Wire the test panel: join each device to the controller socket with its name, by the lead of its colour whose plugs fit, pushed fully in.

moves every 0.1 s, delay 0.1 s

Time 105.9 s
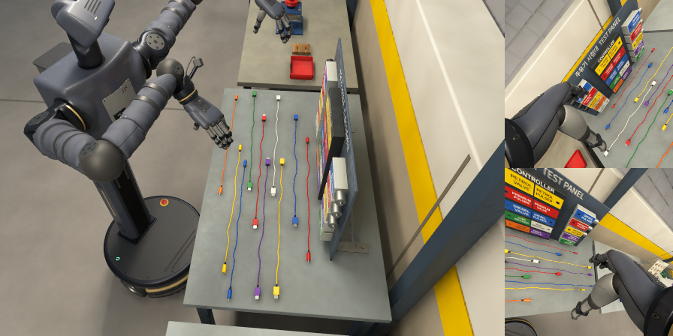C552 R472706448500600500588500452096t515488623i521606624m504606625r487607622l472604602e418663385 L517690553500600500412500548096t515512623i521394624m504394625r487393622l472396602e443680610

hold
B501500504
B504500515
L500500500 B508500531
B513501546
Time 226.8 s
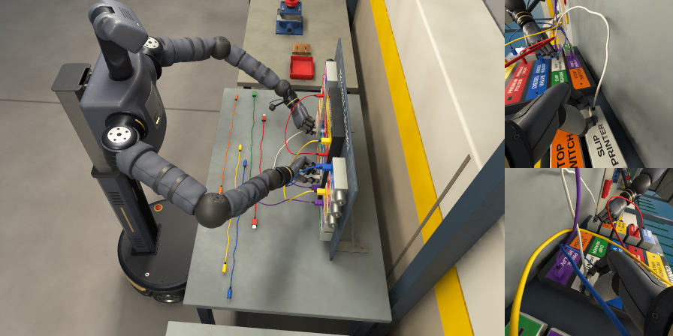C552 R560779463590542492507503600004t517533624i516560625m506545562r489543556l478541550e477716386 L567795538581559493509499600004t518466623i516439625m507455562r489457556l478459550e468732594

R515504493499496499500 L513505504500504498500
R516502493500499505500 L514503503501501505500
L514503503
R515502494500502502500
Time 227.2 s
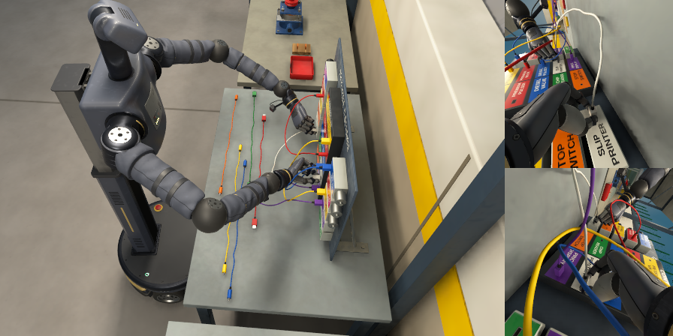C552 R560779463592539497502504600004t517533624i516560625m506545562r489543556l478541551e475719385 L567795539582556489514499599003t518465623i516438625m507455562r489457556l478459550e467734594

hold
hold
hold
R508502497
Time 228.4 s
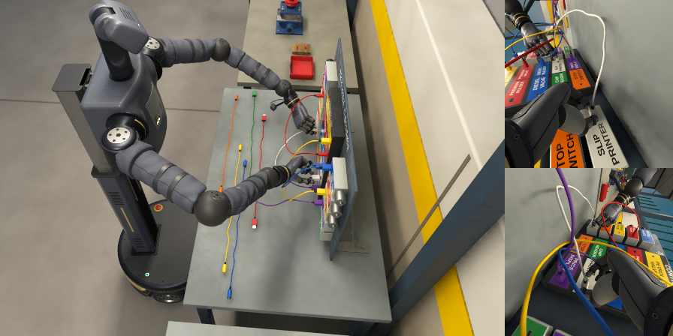C552 R555779463585553495506501600014t515526624i515567625m506543574r490541563l479539560e477711385 L568795539581557489514499599003t519465623i516438625m507455562r489457556l478459550e468733594

Ri500499500
Rr500499501
Rr500499501
hold
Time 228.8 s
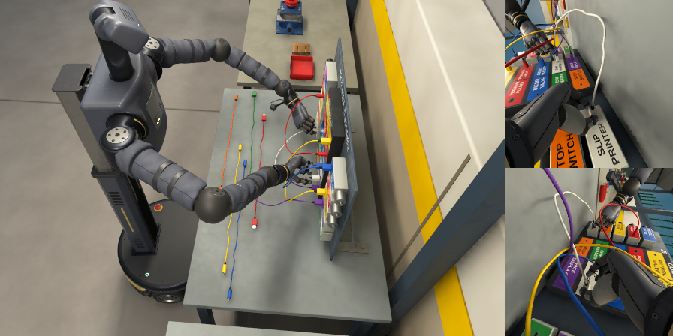C552 R553780463582557495507500600013t515527624i515567625m506543574r490541565l479539560e477708385 L568795539581557489514499599003t519465623i516438625m507455562r489457556l478459550e468733594

hold
R505503500
hold
hold
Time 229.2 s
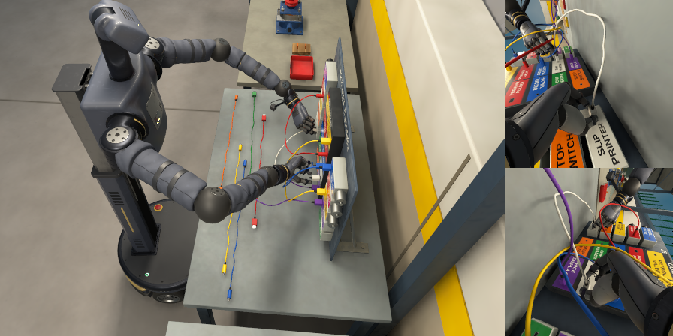C552 R553780463582557494507500600013t515527624i515567625m506543574r490540566l479539560e477708385 L568795539581557489514499599003t519465623i516438625m507455562r489457556l478459550e468733594

R504503501
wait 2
Rt500504500i500496500
hold
Ri500496500
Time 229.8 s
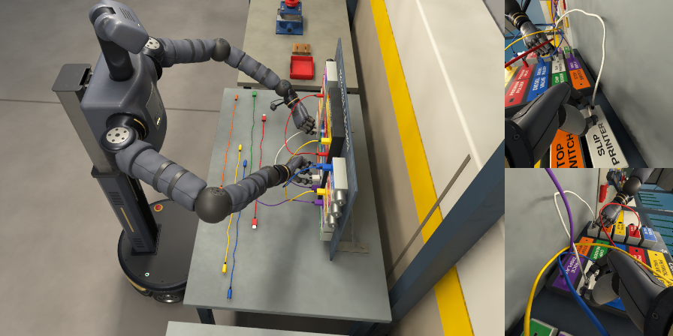C552 R554780463582557495507500600010t515529624i515565625m506543574r490540566l479539560e477709386 L568795539581557489514499599003t519465623i516438625m507455562r489457556l478459550e468733594

Rt500503500i500495500
Rt500503500
Rt500503500i501495500
Rt500503500i501495500
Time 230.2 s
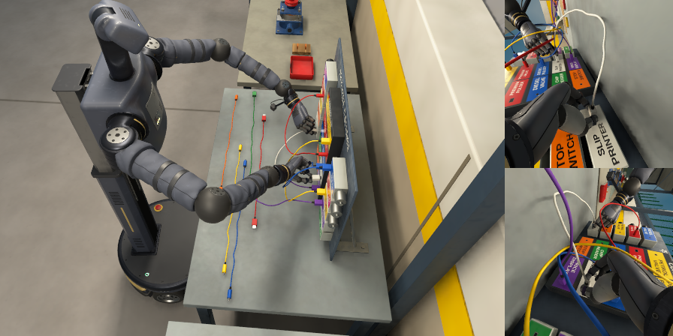C552 R554780463582557495507500600003t515533624i516560625m506543574r490540566l479539560e477709386 L568795539581557489514499599003t519465623i516438625m507455562r489457556l478459550e468733594

Rt500503500i501495500
Rt499503500i500495500
Rt499504500i500495500
Rt500502500
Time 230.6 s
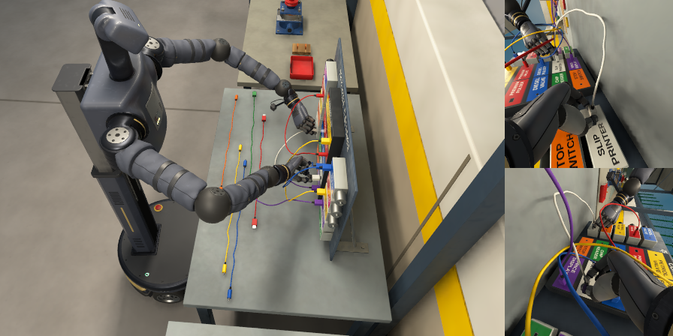C552 R554780463582557495506500600000t515536624i516555626m506543574r490540566l479539560e477709386 L568795539581557489514499599003t519465623i516438625m507455562r489457556l478459550e468733594

Rt501503499i501495498l500500499
Rt501510497i502489496m500500497r500500498l500500498
Rt501512497i502488496r500500497l500500497
Rt500508498i501492498m500500497r500500497
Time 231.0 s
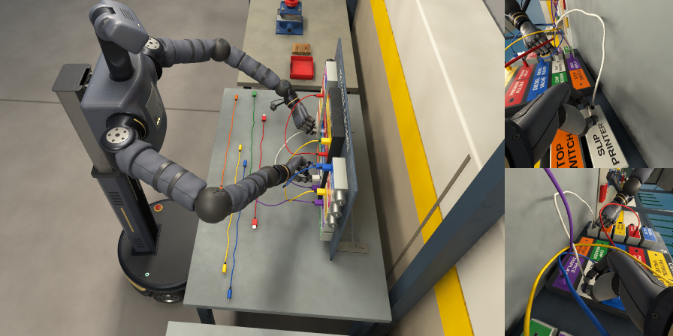C552 R554780463582557495506500600000t515536624i517553626m506543572r490540564l479539558e477709386 L568795539581557489514499599003t519465623i516438625m507455562r489457556l478459550e468733594

R505501499m500500497r500500497l501500497
R508499499t500509498i501491497m500500497r500500497
R513499498t501510497i502490496m500500497r500500497l501501498
R518500496500501500500t501512496i502489496m500500497r500500497l500500498
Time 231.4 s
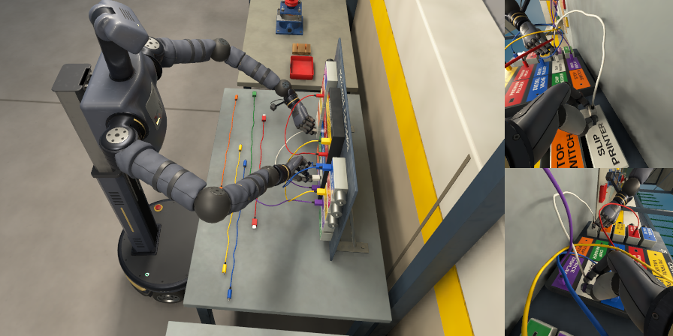C552 R554779463582557495506500600000t516536625i516552626m506543568r490540561l479539555e477708386 L568795539581557489514499599003t519465623i516438625m507455562r489457556l478459550e468733594

R523499494t500513496i502488496m500500497r500501497l500500498
R527499492t500514496i502486495m500500497l500501498
R527499491m500501498
R529499490m500501498r499501499l500501499
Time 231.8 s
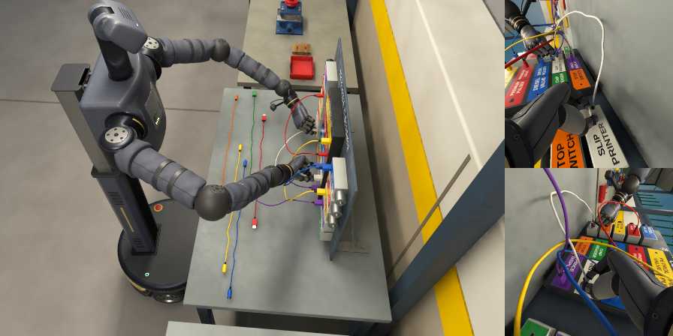C552 R556779463581558496505500600000t519539624i517554626m506544565r490541557l479540552e478708387 L567795539581557489514499599003t519465623i516438625m507455562r489457556l478459550e468734593

Rl500501499
hold
R528500491m500501499r500501499l500501499 L512504503
hold
R523500493t497510496i501486495m500500501r500501500 L509503502t500482493i503521492
R511501497t496502498i499496498m500499505r500500503l501499503 L503501501t500498500i500502500
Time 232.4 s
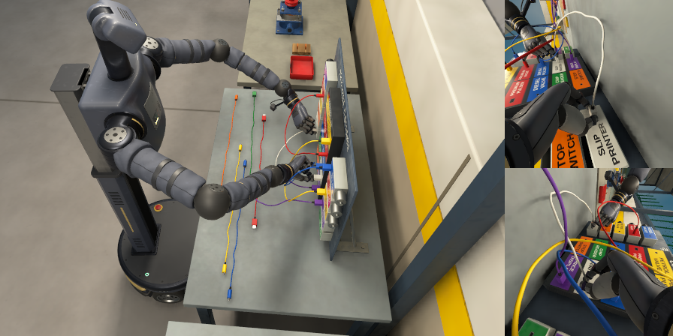C552 R556779463581559496505500600000t520539624i518554626m506545562r490542556l478542551e478708387 L567795539581557489514499599003t519465623i516438625m507455562r489457556l478459550e468734593

R501502499t496492500i498508499m500499506r500498508l501497505 L498499500t500501500i500499500
R495501500t496489500i498513499m500499508r500499505l501498507e498499497 L492499500t500502500i500498500
R488499499t496488500i497515499m500499507l500499506e497495495 L485499501t500503499i500498499
R480495500t498493500i498511499r500500502l500500505 L477497502t500503500i500498500
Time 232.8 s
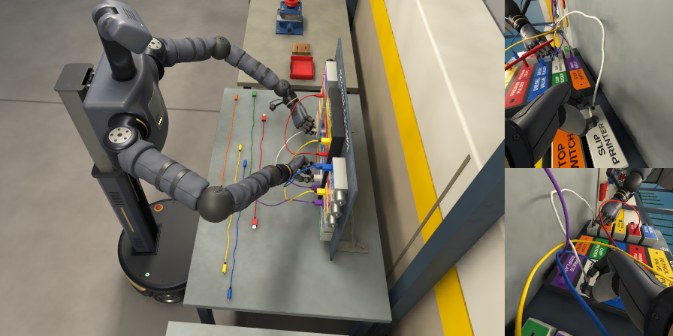C552 R555779463582557494507500600004t517532624i517559625m506544569r490541562l479539556e478707386 L567794539582557490513499599007t518467623i515435626m507455562r489457556l478459550e466732597

R478493498t499498500i499503500m500500502l500500502 L476495503i500498500
R483491497i500499501r500500502 L481495502t500502500i500499500m500500502r500501502l500501501
R489494497r500500502 L488497500t498502501m500501506r501503503l501503503
R495497498 L495498499t498502501m500502507r500501506l500501504
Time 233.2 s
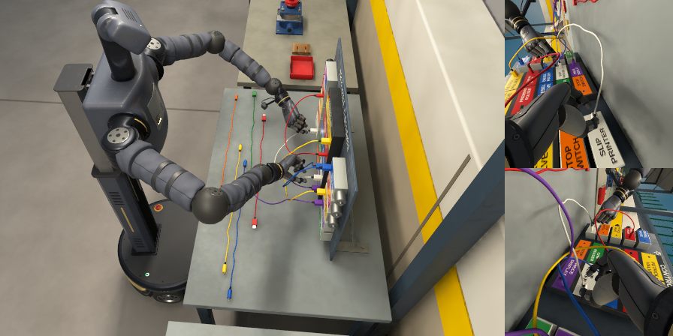C552 R547776462582557494507500600015t515526624i515568625m506543574r490541564l479539560e475704382 L557793540582557490513499599011t518470623i515433626m507455563r489458556l478459551e461730603

Rr500499501 L499500500500500501500t498502501m500500505r500501504l501501503
Lt498501500m500499504l501500505
Lm499499504r500500502
Lm499500502r500500502l501500503
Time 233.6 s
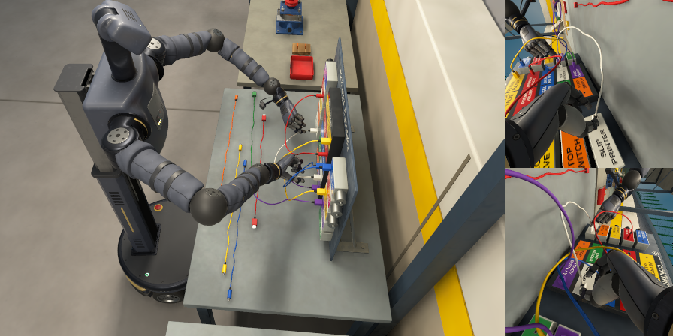C552 R546776462582557494507500600014t514526624i515567626m506543574r490540566l479539560e474703381 L556793540581558490513499599013t516473624i515433625m507456570r490460561l478461556e460729604

Lm500500502r500500502l500500502
R499499500 Lm500500502r500500502
R497498500 Lr500500502l500500501
R497498500 Lr500500502
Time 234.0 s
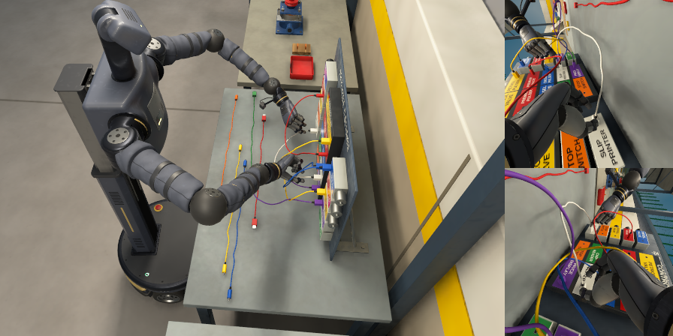C552 R546776462582557494507500600014t514526624i515567626m506543574r490540566l479539560e474703381 L556793540581558490513499599013t515473624i515433625m506456574r490460564l478461559e460729604

hold
hold
hold
R498499500
R496497499
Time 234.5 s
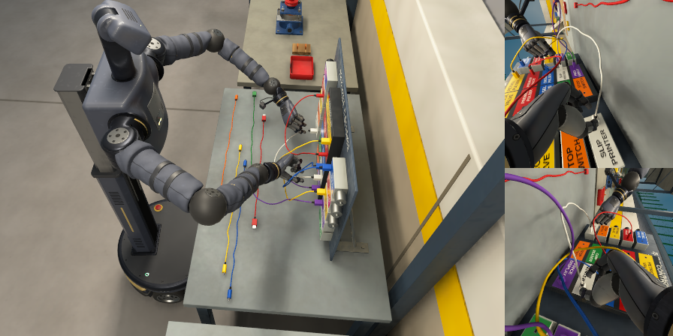C552 R545775462582557494507500600014t514526624i515567626m506543574r490540566l479539560e474703381 L556793540581558490513499599013t515473624i515433625m506456574r490460566l478461560e460729604

R495496498
R495496498
R495497499
R495497499
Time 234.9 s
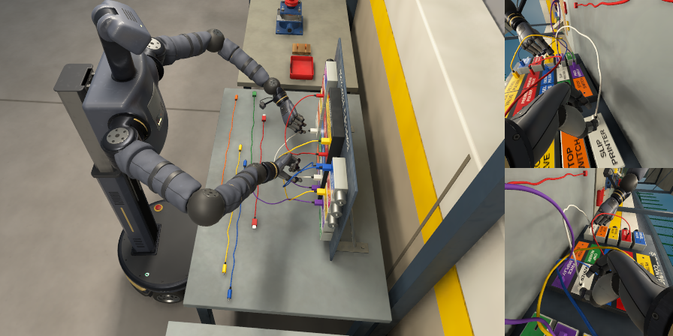C552 R543774461582557494507500600014t514526624i515567626m506543574r490540566l479539560e473702380 L556793540581558490513499599013t515473624i515433625m506456574r490460566l478461560e460729604

R495497499
R495497498
R495497498
R495497498
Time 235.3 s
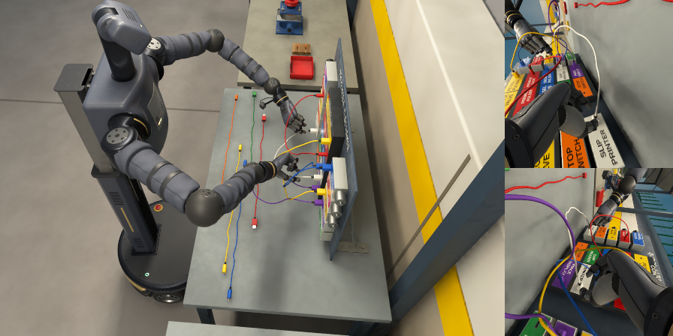C552 R541772460582557494507500600014t514526624i515567626m506543574r490540566l479539560e472701378 L556793540581558490513499599013t515473624i515433625m506456574r490460566l478461560e460729604

R495497499
R495497499
R495496499
R495496499
